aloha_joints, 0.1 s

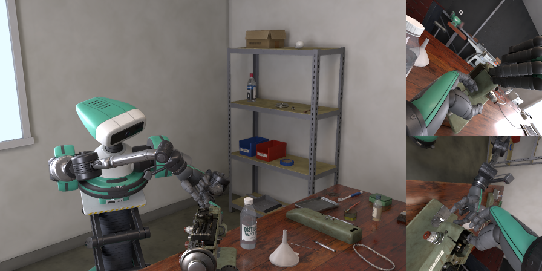R joints 130 -11 -82 40 -63 70 73, 654 216 227, 62 32 -72, -71 62 -33, 14, tips 15 32 124, 24 61 125, 6 61 126, -10 40 66, -21 39 60. L joints 26 58 -7 127 13 -30 131, 641 218 146, 63 -77 -15, -77 -63 0, 33, tips 15 -22 124, 23 -67 124, 6 -72 125, -10 -40 67, -21 -39 59. Torso joints 55. Camera 1961 -247 794, -91 33 -23, 34 94 -2
[0.451, 1.021, -0.127, 2.214, 0.234, -0.531, 2.281, 0.35, 0.015, -0.022, 0.124, 0.023, -0.067, 0.124, 0.006, -0.072, 0.125, -0.010, -0.040, 0.067, -0.021, -0.039, 0.059, 2.262, -0.193, -1.439, 0.698, -1.106, 1.223, 1.275, 0.15, 0.015, 0.032, 0.124, 0.024, 0.061, 0.125, 0.006, 0.061, 0.126, -0.010, 0.040, 0.066, -0.021, 0.039, 0.060, 0.055]

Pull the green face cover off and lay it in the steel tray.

[0.467, 1.019, -0.142, 2.208, 0.238, -0.531, 2.276, 0.38, 0.015, -0.021, 0.124, 0.023, -0.072, 0.125, 0.006, -0.073, 0.125, -0.010, -0.040, 0.067, -0.021, -0.039, 0.059, 2.244, -0.187, -1.445, 0.710, -1.111, 1.208, 1.273, 0.15, 0.015, 0.032, 0.125, 0.024, 0.061, 0.125, 0.006, 0.061, 0.126, -0.010, 0.041, 0.066, -0.021, 0.039, 0.060, 0.055]
